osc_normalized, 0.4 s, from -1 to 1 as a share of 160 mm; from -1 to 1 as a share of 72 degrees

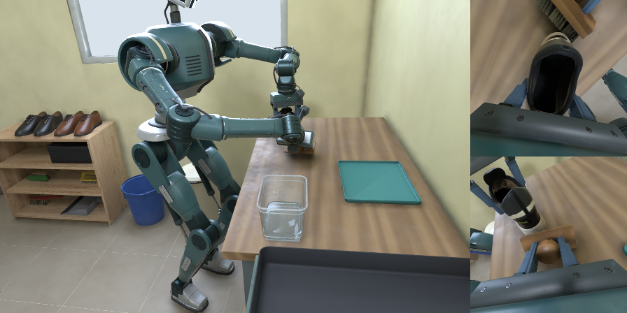R 494 -16 47, -15 79 -60, 99 15 -5, 37. L 404 107 74, 0 1 -100, -76 -65 0, 70. Base. Camera 853 -1054 517, -46 78 -42, 87 48 -7

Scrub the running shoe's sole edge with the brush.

[-0.435, -0.087, 0.002, 0.000, 0.000, 0.000, 1.00, 0.018, 0.011, 0.001, -0.002, -0.003, -0.058, -0.10, 0.000, 0.000, 0.000]
